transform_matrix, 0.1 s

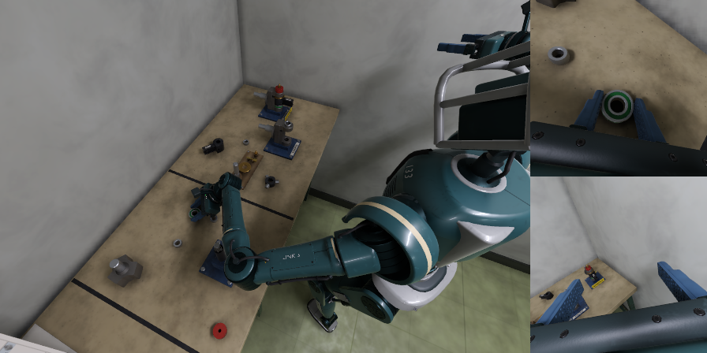R 317 -360 488, 95 -6 -29, -7 -100 -2, 110. L 539 494 19, 29 65 -70, 91 -41 -1, 45. Base. Camera 36 536 819, 49 -35 -80, -58 -81 0
right matrix: 0.289 -0.069 0.955 0.317 -0.036 -0.997 -0.062 -0.360 0.957 -0.017 -0.291 0.488; gripper: 0.110
left matrix: 0.292 0.912 0.290 0.539 0.635 -0.411 0.654 0.494 0.716 -0.007 -0.698 0.019; gripper: 0.045
base: 0.000 0.000 0.000

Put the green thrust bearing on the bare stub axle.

left matrix: 0.303 0.904 0.301 0.537 0.629 -0.427 0.649 0.488 0.716 -0.007 -0.698 0.041; gripper: 0.035
